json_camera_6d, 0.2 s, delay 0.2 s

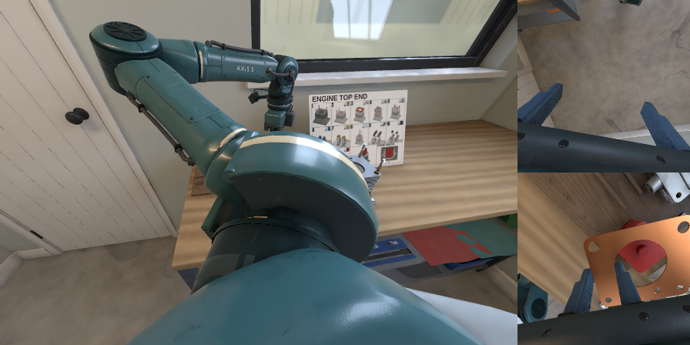R 54 -85 550, -1 77 64, 36 -59 72, 31. L -459 201 120, 0 77 64, -22 63 -75, 110. Base. Head -77 40. Camera 455, 0 -77 -64
{"right": {"position": [0.054, -0.085, 0.550], "rotation": [-0.935, -0.234, 0.268, 0.355, -0.593, 0.723], "gripper": 0.031}, "left": {"position": [-0.459, 0.201, 0.120], "rotation": [0.976, 0.139, -0.167, -0.218, 0.627, -0.748], "gripper": 0.110}, "base": [0.000, 0.000, 0.000], "head": [-1.351, 0.697]}

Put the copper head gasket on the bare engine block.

{"right": {"position": [0.109, -0.092, 0.533], "rotation": [-0.999, 0.030, -0.026, -0.040, -0.635, 0.772], "gripper": 0.000}, "left": {"position": [-0.459, 0.201, 0.120], "rotation": [0.976, 0.140, -0.167, -0.218, 0.627, -0.748], "gripper": 0.110}, "base": [0.000, 0.000, 0.000], "head": [-1.348, 0.697]}
